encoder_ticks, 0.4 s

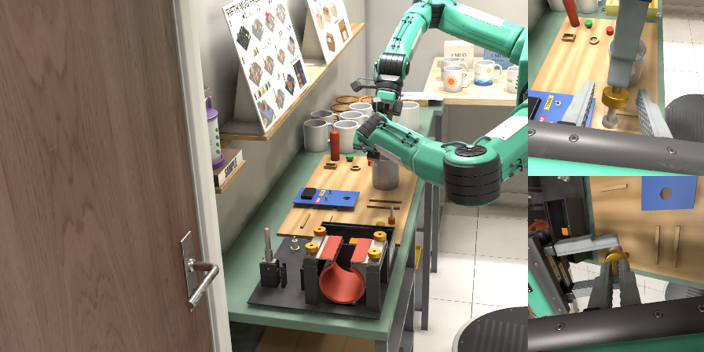R joints 110 11 -105 105 103 -40 81, 486 174 201, 6 58 -81, 19 -81 -56, 9. L joints 88 75 -93 126 123 -38 -56, 485 194 179, 20 -81 -55, -98 -12 -16, 50. Torso joints 568. Base. Camera 69 1851 849, 38 -84 -39, -92 -38 -7
3304,2173,856,3238,3220,1596,2970,9,3052,2906,985,3478,3442,1612,1408,50,568,0,0,2048

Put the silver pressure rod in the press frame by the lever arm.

3304,2173,857,3238,3220,1596,2970,0,3050,2903,985,3476,3441,1614,1410,10,568,0,0,2048
